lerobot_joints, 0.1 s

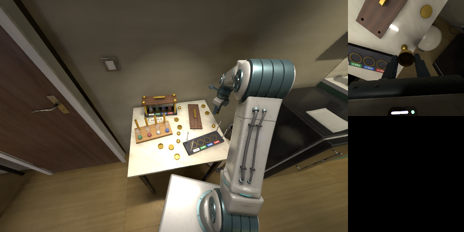R joints -7 30 -8 96 5 54 -60, 589 9 145, 0 0 -100, 84 -55 0, 35. Torso joints 503. Base. Head 13 48. Camera 1 167 693, 65 15 -74, 22 -98 0
{"j1.pos": -6.9, "j2.pos": 30.3, "j3.pos": -8.0, "j4.pos": 95.9, "j5.pos": 4.7, "j6.pos": 54.1, "j7.pos": -59.7, "grip.pos": 31, "t1.pos": 503.2, "forward.pos": 0.0, "left.pos": 0.0, "turn_left.pos": 0.0, "pan.pos": 12.6, "tilt.pos": 47.9}

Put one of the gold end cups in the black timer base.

{"j1.pos": -4.0, "j2.pos": 23.5, "j3.pos": -4.1, "j4.pos": 99.7, "j5.pos": 1.9, "j6.pos": 57.5, "j7.pos": -75.2, "grip.pos": 28, "t1.pos": 503.2, "forward.pos": 0.2, "left.pos": 0.0, "turn_left.pos": 0.0, "pan.pos": 12.5, "tilt.pos": 47.9}
